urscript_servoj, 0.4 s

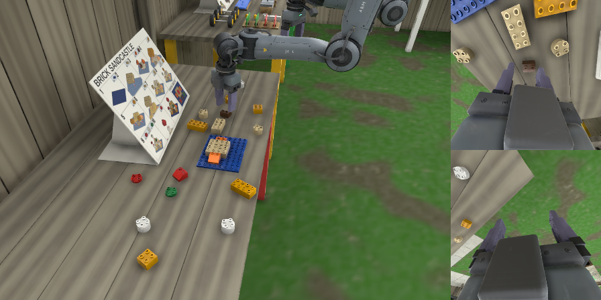R joints 9 -7 -40 97 3 -108 37, 390 38 169, 0 0 -100, 0 -100 0, 94. L joints 1 2 20 90 36 -93 32, 388 431 56, 0 0 -100, 100 -3 0, 48. Torso joints 517. Base. Camera -294 1199 660, 52 -59 -62, -75 -67 0
servoj([0.1655, -0.1149, -0.6933, 1.6908, 0.0569, -1.8916, 0.6469]) # right
rq_move(0) # right
servoj([0.0242, 0.0397, 0.3426, 1.5697, 0.6350, -1.6162, 0.5592]) # left
rq_move(126) # left
set_torso([0.517])
set_base([0.000, 0.000, 0.0000])

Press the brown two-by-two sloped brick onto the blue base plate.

servoj([0.0647, 0.0272, 0.3019, 1.5035, 0.7744, -1.5775, 0.7602]) # left
